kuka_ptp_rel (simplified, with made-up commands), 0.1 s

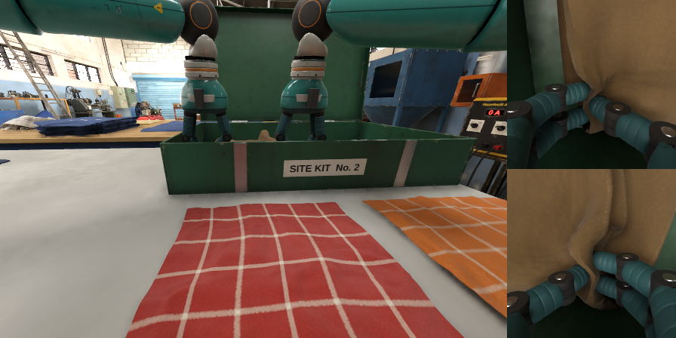R joints 100 47 -60 90 77 -95 145, 575 -97 69, 11 1 -99, 13 -99 1, 1, tips 0 -10 143, 12 9 145, -12 9 145. L joints 106 49 -68 89 -98 90 -26, 577 98 68, 10 2 -99, 1 -100 -1, 0, tips 0 6 143, 12 -9 145, -12 -8 145. Torso joints 370. Base. Head 0 20. Camera 186 0 172, 94 0 -34, 0 -100 0

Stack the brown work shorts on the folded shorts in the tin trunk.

R: PTP_REL {A1 -0.10, A2 0.17, A3 0.05, A4 0.12, A5 0.01, A6 0.02, A7 -0.06}
R: GRIP(0.0)
R: SET_thumb({thumb_x 0.0, thumb_y -11.1, thumb_z 6.0})
R: SET_index({index_x 0.0, index_y 10.1, index_z 4.1})
R: SET_middle({middle_x 0.0, middle_y 10.0, middle_z 3.1})
L: PTP_REL {A1 0.03, A2 -0.23, A3 -0.05, A4 -0.14, A5 -0.06, A6 -0.02, A7 0.09}
L: SET_thumb({thumb_x 0.0, thumb_y 10.1, thumb_z 4.1})
L: SET_index({index_x 0.0, index_y -9.0, index_z 3.0})
L: SET_middle({middle_x 0.0, middle_y -8.2, middle_z 2.2})
